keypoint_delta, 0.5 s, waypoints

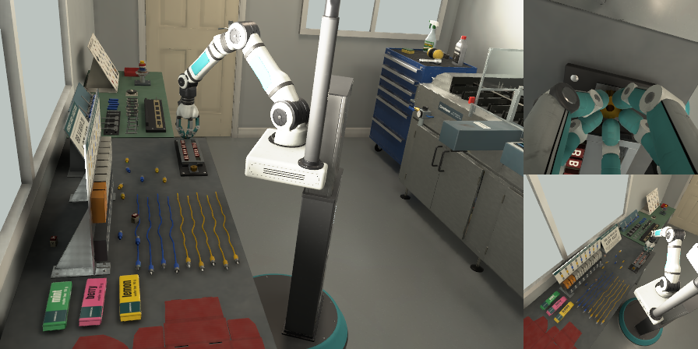R -276 836 2154, 0 100 0, 89 0 -45, 18, tips 0 -17 146, 16 -6 147, 9 14 147, -10 14 146, -16 -5 147. Base. Camera 883, 4 42 90, 100 -8 0

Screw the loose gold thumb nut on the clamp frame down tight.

R499496499494500477510500526t500500501i499501499m501500500r500499500l499498501 B500500500
